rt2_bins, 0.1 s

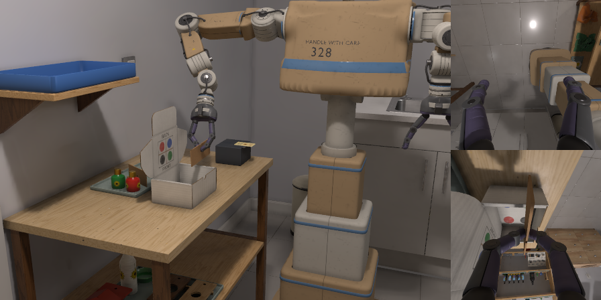R 301 -413 147, 47 9 -88, -4 100 8, 0, tips 0 -6 145, 0 7 146. L 279 299 217, 0 0 -100, 0 -100 0, 126, tips 0 75 146, 0 -74 147. Base. Camera 1704 236 574, -89 -36 -27, -37 93 0

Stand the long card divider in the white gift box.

0 144 125 125 124 127 127 255 128 128 128 128 128 128 128 128 128 128 128 128 0 128 128 128 128 128 128 128 128 128
